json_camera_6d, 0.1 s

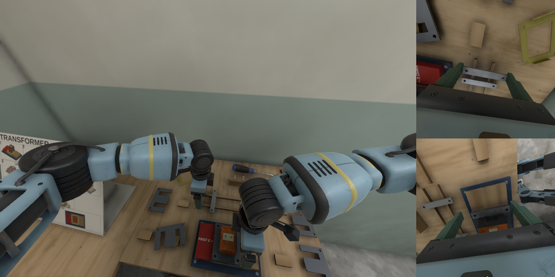R 106 290 430, 1 79 62, -16 61 -78, 106. L -26 211 573, -1 78 62, 15 -62 77, 95. Head 0 38. Camera 564, 0 -79 -62
{"right": {"position": [0.106, 0.290, 0.430], "rotation": [0.988, 0.088, -0.129, -0.155, 0.611, -0.776], "gripper": 0.106}, "left": {"position": [-0.026, 0.211, 0.573], "rotation": [-0.988, -0.104, 0.115, 0.154, -0.615, 0.773], "gripper": 0.095}, "head": [0.000, 0.665]}

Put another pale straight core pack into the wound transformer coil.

{"right": {"position": [0.151, 0.283, 0.440], "rotation": [0.988, 0.087, -0.131, -0.157, 0.610, -0.777], "gripper": 0.106}, "left": {"position": [-0.016, 0.224, 0.535], "rotation": [-0.988, -0.104, 0.116, 0.155, -0.612, 0.775], "gripper": 0.085}, "head": [-0.001, 0.666]}
